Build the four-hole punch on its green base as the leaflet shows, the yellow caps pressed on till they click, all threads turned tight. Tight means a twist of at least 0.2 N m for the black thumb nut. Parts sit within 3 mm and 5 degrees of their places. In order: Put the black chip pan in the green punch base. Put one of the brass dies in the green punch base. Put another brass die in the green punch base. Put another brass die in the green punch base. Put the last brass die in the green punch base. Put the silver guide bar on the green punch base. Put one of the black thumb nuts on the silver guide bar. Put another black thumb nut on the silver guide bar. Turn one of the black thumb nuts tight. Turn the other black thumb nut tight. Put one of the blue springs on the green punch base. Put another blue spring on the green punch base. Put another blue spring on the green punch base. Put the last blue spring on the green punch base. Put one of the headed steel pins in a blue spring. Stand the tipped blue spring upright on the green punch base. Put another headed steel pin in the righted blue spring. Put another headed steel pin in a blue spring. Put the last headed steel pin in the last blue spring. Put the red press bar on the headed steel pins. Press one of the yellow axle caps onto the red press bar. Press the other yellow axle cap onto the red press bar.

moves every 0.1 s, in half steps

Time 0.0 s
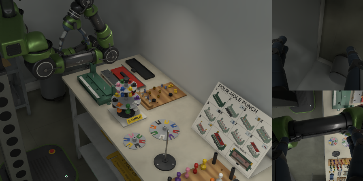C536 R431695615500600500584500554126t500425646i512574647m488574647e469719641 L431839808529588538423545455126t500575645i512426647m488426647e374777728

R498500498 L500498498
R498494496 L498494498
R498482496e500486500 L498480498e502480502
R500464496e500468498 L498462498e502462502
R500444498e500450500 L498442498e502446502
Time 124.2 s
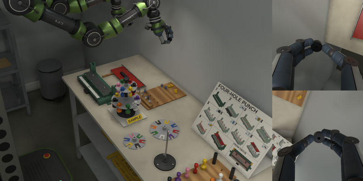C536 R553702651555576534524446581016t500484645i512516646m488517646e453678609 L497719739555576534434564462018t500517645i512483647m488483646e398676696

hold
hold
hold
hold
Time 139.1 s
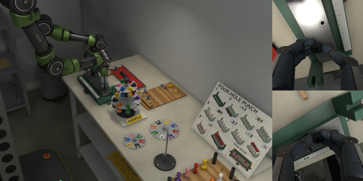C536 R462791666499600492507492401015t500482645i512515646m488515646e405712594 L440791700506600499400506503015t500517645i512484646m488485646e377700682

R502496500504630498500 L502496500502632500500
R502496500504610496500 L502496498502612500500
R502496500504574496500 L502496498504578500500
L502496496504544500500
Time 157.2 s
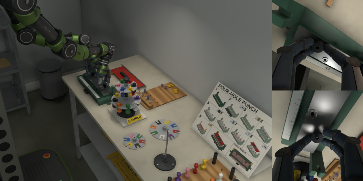C536 R462791666504600506552493585021t500479646i512519646m488516646e418700616 L440791700494600505580507440018t500520645i512484646m488485646e350712678

R498498498500644502500t500512496i500491498m500494498 L500498496498646498500t500488496i500507497m500507497
R498496500500644502500t500512495i500491497m500493498 L500496498498646500500i500508497m500508497
R498496500500646502500t500512496m500493498 L500496498498646500500
R498496502500646502500 L498496498498646500500m500509497
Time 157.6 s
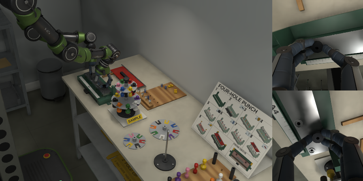C536 R462791666506600501597494525017t500481645i512516646m488514646e420701612 L440791699499600507515507401016t500517644i512484646m488485646e360708682

R500496502500646500500 L498496498498646500500
R500496502500646500500 L500496500498644502500
R500496502502646500500 L500496500500644502500
R500496502502646500500 L500496500500646502500
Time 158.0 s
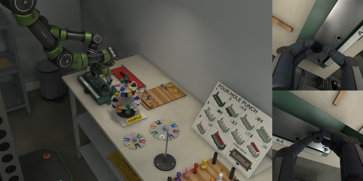C536 R461791666505600496587493450016t500482645i512516646m488514646e415706604 L440791700504600505442507419015t500517644i512484646m488486646e371703685

R502496502502646500500 L500496500500646502500
R502496502502644500500 L500496500500646502500
R502496500502644500500 L500494500502646502500
R502496500502644498500 L500496498502646500500
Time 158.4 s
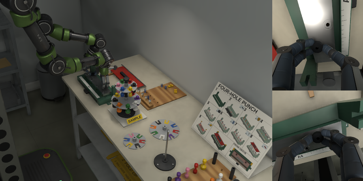C536 R462791666501600493536493407016t500482645i512516646m488514646e407711596 L440791700506600501404506473016t500518644i512485646m488486646e377700683

R502496500502644498500 L500496498502644500500
R502496500502630498500 L500496498502632500500
R502496500504610498500 L500496498502612502500
R502494500504574498500t500509497i500494499 L500496498504578502500
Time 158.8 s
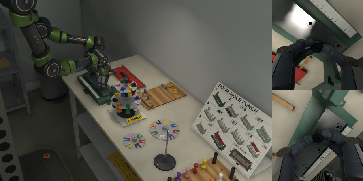C536 R462791666496600494460493408016t500482645i512516646m488515646e400713592 L440791700505600496413506548016t500518644i512485646m488486646e374702678

Rt500510496i500493498m500492497
hold
R502496498500506498500i500492497
Rt500509497
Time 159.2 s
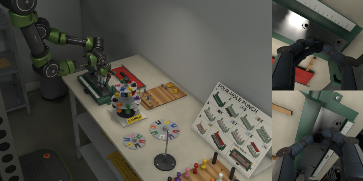C536 R462791666496600495449494414016t500483645i512517646m488515646e399713591 L440791700504600496419505559016t500518645i512485646m488486646e372703677

hold
R500496498
hold
R498498498500500500500 L498498498500500500500
hold
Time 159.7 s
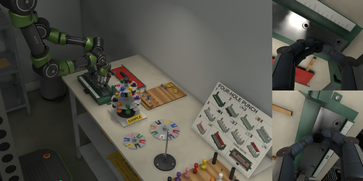C536 R462791666496600495449494414016t500483645i512517646m488515646e399713591 L440791700504600496419505559016t500518644i512485646m488486646e372703677

hold
hold
R500496498500496500500t500508498m500492497 L498496496502498498500t500491497i500506498m500508497
R500496498498490500500t500504499i500497499m500496499 L500496496502494498500t500496499i500503499m500503499
R500496498498476498500t500499500i500501500m500501500 L500496496502478498500t500501500i500499500m500499500
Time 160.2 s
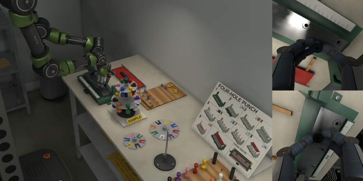C536 R462791666496600495450494414017t500482645i512517646m488515646e399713591 L440791700504600496419506558016t500518645i512485646m488486646e373703677

R500496498498456498500t500498500i500502500m500502500 L500496496502458498500t500502500i500498500m500498500
R500498496500424500500t500497500i500503500m500503500 L500496496502424498500t500503500i500497500m500497500
R498498496500392500500t500496500i500504500m500503500 L500498498502394498500t500503500i500496500m500497500
R498500498500370500500t500495500i500504500m500506500 L500498498502370498500t500505500i500494501m500493500
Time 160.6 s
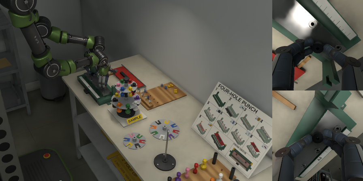C536 R462791666499600493480493402023t500479645i512520646m488518646e401713592 L440791699506600498405506529023t500522645i512482646m488482646e375701679

R496498502502360500500t500496500i500504500 L498498500500360500500t500505500
R496498502502356502500t500497500 L498498500500356500500t500503500i500496501
R496496502502354502500 L496498498498356500500t500500501
R496496500502354502500t500499500 L498498498498356500500i500498500
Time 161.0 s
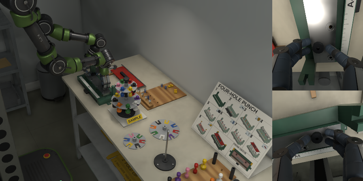C536 R462791666503600494552493415032t500475645i512524646m488523646e408710597 L441791699506600504410507456032t500526645i512477647m488476646e376700683

R496496500502354502500t500501500 L498498498498356500500
R496498498500354502500t500501500 L498498496498354500500
R496498498500356502500 L498498498500354500500
R498498498500356502500 L498498498500354500500
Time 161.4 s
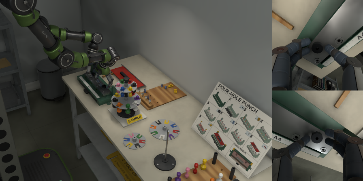C536 R462791666506600498594493467032t500475645i512524646m488524647e416705606 L441791699502600506458507410031t500524646i512476647m488476646e369704684

R498496498500356502500 L498498498500354498500
R496496498500354500500 L498500498500354498500
R496496496500354500500 L498500498500354498500t500501499
R496496496498354500500 L498498498500356498500
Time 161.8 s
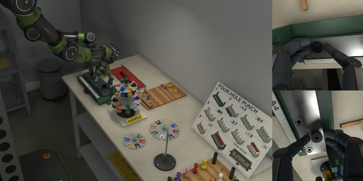C536 R462791666506600504586493551031t500475645i512524646m488524647e420701613 L441791700496600507543507410031t500525646i512476647m488476646e358709681

R498498496498356500500 L500498498500356498500
R500498498498356500500 L500498498500356496500
R500498498498358500500 L502498500500358496500
R500498498498372500500 L502498498502372496500
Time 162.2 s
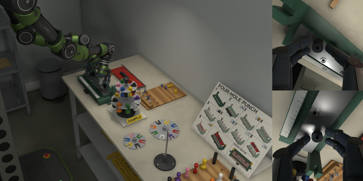C536 R462791666501600507526493596031t500475645i512524646m488524647e417701616 L441791700493600502593508465032t500525645i512476647m488476646e349713677

R498498496498392500500 L502498498502394496500t500500501
R500496496498428500500 L504496498502430496500
R498498496 L502498498
L502498498500484498500
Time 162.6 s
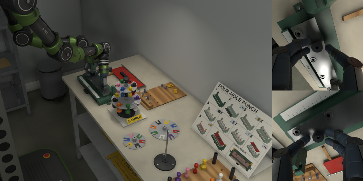C536 R462791666498600506479494598031t500475645i512524646m488524647e412703614 L441791700494600500599506511032t500526646i512476646m488476646e346713675

hold
hold
hold
R498498498502502500500t500504500i500496500m500496500 L496498498500502500500t500495500i500504500m500504500
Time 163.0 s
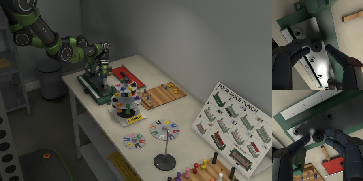C536 R462791666498600505477494597031t500475645i512524646m488524647e412703613 L441791700494600499599506513032t500525646i512476646m488476646e346713675

R498498498502508500500t500508500i500493500m500493500 L496498498500508500500t500494500i500510500m500510500
R498498498500522500500t500507498i500495499m500495499 L498498498500522500500t500494500i500510500m500510500
R498498498500542500500t500502500i500498500m500498500 L498498498500542500500t500494500i500505500m500505500
R498498500500572500500t500499500i500496500m500496500 L500498498500572502500t500498500i500501500m500501500
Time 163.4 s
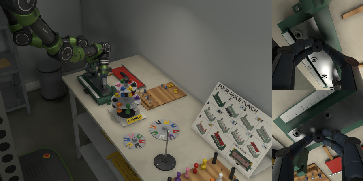C536 R462791665499600506490494599021t500481645i512519646m488518646e413703614 L441791700494600500600506501019t500519646i512483647m488484647e346713675

R498498500500602500500 L500498498500602502500t500490496i500507497m500507497
R498498500500624500500i500496500m500496500 L500500498500626500500t500481491i500515494m500514494
R496498498498638500500t500506498i500497499m500496499 L498500498498638498500t500478489i500517493m500517493
R496498498498642500500t500516494i500490496m500490496 L498498496498644498500
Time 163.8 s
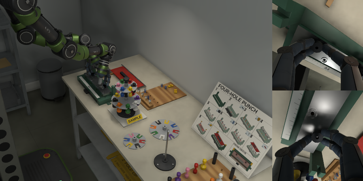C536 R462791666503600506551493585018t500480645i512516646m488514646e418700616 L441791699494600505580507441015t500517645i512485646m488485646e350712678

R496498498498644502500t500525488i500483492m500483492 L498496498498646498500t500478489i500518492m500518492
R498496500500644502500t500525488i500481492m500483492 L498496498498646500500t500477489i500519492m500519492
R498496500500646502500t500525488i500481492m500482492 L498496498498646500500
R500494502500646500500t500524489 L498496498498646500500i500520492
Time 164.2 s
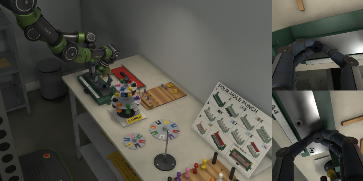C536 R461791666506600501597494525014t500483644i512515646m488513645e420701612 L440791699499600507516507401014t500516644i512485646m488486646e360709682

R500494502500646500500 L498496500498646500500
R500494502500646500500 L498496500498646502500
R500494502502646500500 L498496500500646502500
R502494502502646500500 L500496500500646502500
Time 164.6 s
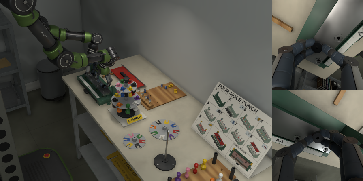C536 R461791666505600496587493450014t500483644i512514646m488513645e415706604 L440791699505600505442507419014t500516644i512486646m488486646e370703685

R502494502502646500500 L500496500500646502500
R502494502502646500500 L500496500500646502500
R502494502502646500500 L500494500502646502500i500518492m500518492
R504494500502646498500 L500496500502646502500
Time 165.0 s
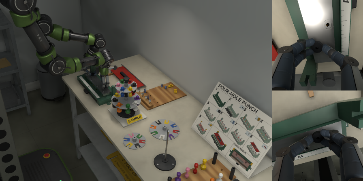C536 R461791666501600493526493404014t500483644i512514646m488513645e407711596 L440791700507600500402507482014t500517644i512486646m488486646e376700683

R504494500502642498500 L502496500502644502500
R504494500502628498500t500521490i500484493m500485493 L502496500502632502500
R504494500504608498500t500524489i500482492m500483492 L502494498504612502500
R502494500504574496500 L500494498504578502500
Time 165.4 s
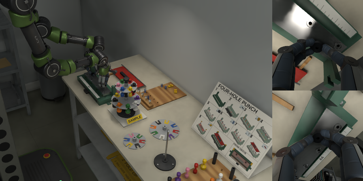C536 R462791666496600494461493408014t500483644i512515646m488513646e400713592 L440791700505600496412507548014t500517644i512486646m488486646e374702679

R502494500502542496500
Ri500481492m500482492
hold
hold
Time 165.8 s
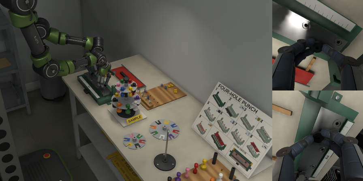C536 R462791666496600495449494414013t500484644i512515646m488514646e399713591 L440791700504600496419506559014t500517644i512486646m488486646e372703677

R502494498 Lt500478490m500517493
R498498498500500500500 L498498498500500500500
hold
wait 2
R500496498500496498500t500520491i500482492m500483492 L500496496502498498500t500480491i500516493m500516493
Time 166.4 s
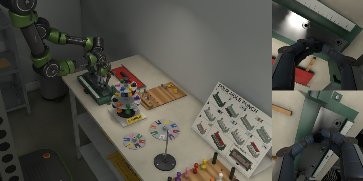C536 R462791666496600495449494414013t500484644i512515646m488513646e399713591 L440791700504600496419506559014t500517644i512486646m488486646e372703677

R502494498500492498500t500509496i500492497m500492497 L500496496502492498500t500491497i500507498m500507498
R502494498500478498500t500499500i500501500m500501500 L500496496502478498500t500501500i500499500m500499500
R502494498500458500500t500498500i500502500m500502500 L500496496502458500500t500501500i500498500m500498500
R500496498500424500500t500498500i500502500m500503500 L500496496502424500500t500502500i500497500m500497500
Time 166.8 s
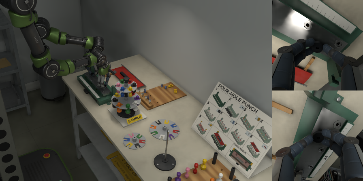C536 R462791666497600494457494410018t500482644i512517646m488516646e399713591 L440791700505600496414506551018t500519645i512485646m488484646e373703678

R498498496500392500500t500497500i500503500m500503500 L500498498502394500500t500503500i500496500m500497500
R498500498500370500500t500494501i500506500m500507500 L500498498502370500500t500505500i500493500m500493500
R496500500502358500500t500493501m500507500 L498498498500360500500t500506500i500493500m500494500
R496498500502356502500t500493501m500505500 L496498498500356500500t500505500
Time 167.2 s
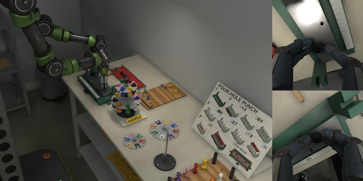C536 R462791666500600493507493400027t500477645i512521646m488520646e404712594 L441791699507600500400507503027t500524645i512480646m488479646e377700681

R496496500502354502500t500498500 L496498498500356500500t500502500
R496496500502354502500t500501500 L496498498498356500500
R496496500502354502500 L498498498498354500500
R496498498502354502500 L498498498498354500500t500499500
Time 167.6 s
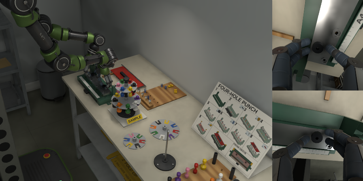C536 R462791666505600496581493441032t500474645i512523646m488524646e413708601 L441791699504600505434507426033t500526645i512476646m488477646e373702684

R496498498500356502500 L498498498498354500500
R498498498500356502500 L498498498498354500500
R498496498500356500500 L498498498500356498500
R498496498500354500500 L498498498500356498500
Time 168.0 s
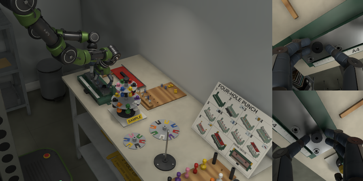C536 R462791666506600501599493515032t500475645i512523646m488524646e419702610 L441791700499600507505507400032t500526645i512476646m488477646e364707683

R498496496498354500500 L498498498500356498500
R496496496498354500500 L498498498500354498500
R498496496498356500500 L500498498500354498500
R498498498498356500500 L500498498500354498500
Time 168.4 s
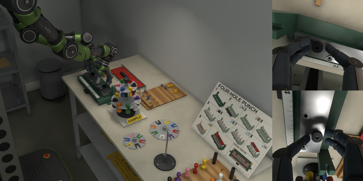C536 R462791666505600505567493574032t500475645i512523646m488524646e419700615 L441791700495600505567507426032t500526645i512476646m488477646e353711679

R500498498498358500500 L500498498500358496500
R500498498498372500500 L502498498500374496500
R498498496498392500500 L502498498502394496500
R498496496498428500500 L504496498502430496500
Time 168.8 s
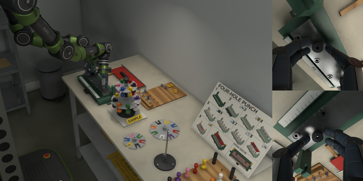C536 R462791666500600507501493600032t500475645i512523646m488524646e414702615 L441791700493600501599507490032t500525645i512476646m488477646e347713675

R498498496
L500498498500484498500
L500498498
hold
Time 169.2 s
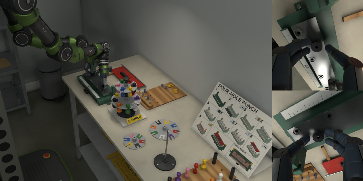C536 R462791666498600506477494597032t500475645i512523646m488524646e412703613 L441791700494600499599506514032t500525645i512476646m488477646e346713675

hold
R498498498500502500500t500503500i500496500m500497500 L498498498500502500500t500497500i500503500m500504500
R498498498502508500500t500511500i500490500m500490500 L498498498500508500500t500489500i500510500m500510500
R498498498500522500500t500506498i500496499m500496499 L498498498500522500500t500494499i500504499m500504499
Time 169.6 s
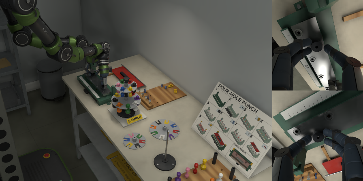C536 R462791666498600506478494597025t500478645i512520646m488521646e412703613 L441791700494600499599506513026t500522645i512479646m488480646e346713675

R498500498500542500500t500501500i500498500m500498500 L498500498500542500500t500499500i500502500m500502500
R498498500500572500500t500499500m500496500 L498500498500574502500t500501500i500504500
R498498500500602500500t500498501i500501501m500497501 L498500498500602502500t500501501i500503501m500499501
R498498500500624500500i500501500m500496500 L498498498500624500500i500504500
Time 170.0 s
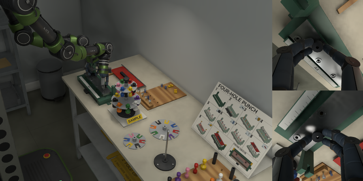C536 R462791666501600506517493598022t500479645i512519647m488516647e415701615 L441791700493600502596508474022t500521646i512483647m488481647e347713676

R496498498500636500500t500506499i500496499m500497499 L500498496500638498500t500494498i500504499m500504499
R496498498498642500500t500516494i500487496m500490496 L500498496498644498500t500484493i500511495m500513495
R496498498498644502500t500525488i500480492m500483492 L500498496498646498500t500475488i500518492m500520492
R498496500500646502500t500525487i500482492m500483492 L500496496498646500500m500516493
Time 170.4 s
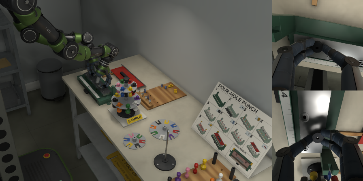C536 R462791666505600503580494560014t500483644i512515645m488513645e420700615 L441791699496600506552507415014t500517644i512486646m488486645e354711680

R498494500500646502500t500525488i500482492m500482492 L498496498498646500500t500484494i500513495m500511496
R500494502500646500500 L498494498498646500500t500483493i500515494m500512495
R500494502500646500500 L498494498498646500500t500481491i500517493m500515494
R500494502502646500500 L498496500498644502500t500478490i500519492m500517493
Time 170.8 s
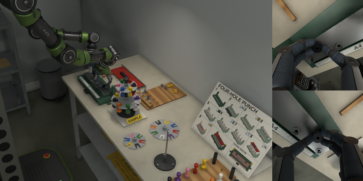C536 R461791666506600498599494487014t500483644i512515645m488513645e418703608 L440791699502600507477507403014t500517644i512486646m488486645e365706684

R502494502502646500500 L498496500500644502500t500477489
R502494502502646500500 L498494500500646502500
R502494502502646500500 L498494500500646502500
R502494502502646500500 L500494500500646502500
